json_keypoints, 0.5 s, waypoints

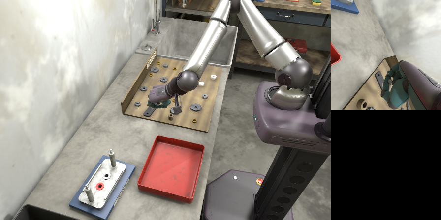R 539 -1 943, 4 -38 -92, 99 10 0, 0, tips 18 39 106, 20 51 107, 7 45 63, -10 43 56, -22 41 51. Base. Camera 357 810 1697, 13 -72 -68, -98 -20 1
{"arm": {"points": [534.3, 43.9, 1054.5, 528.9, -2.4, 943.5, 548.8, -0.4, 943.5], "thumb": [17.7, 39.3, 105.5], "index": [19.6, 50.6, 107.4], "middle": [6.8, 44.9, 62.7], "ring": [-10.1, 42.6, 55.9], "little": [-21.8, 41.4, 50.8]}, "base": [0.0, 0.0, 0.000]}

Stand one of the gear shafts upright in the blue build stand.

{"arm": {"points": [535.4, 34.5, 1067.3, 529.3, -9.1, 955.2, 549.2, -7.1, 955.1], "thumb": [17.7, 44.1, 103.5], "index": [20.3, 46.9, 105.0], "ring": [-10.2, 42.8, 55.5], "little": [-21.5, 41.4, 50.8]}, "base": [-0.2, 0.0, 0.000]}
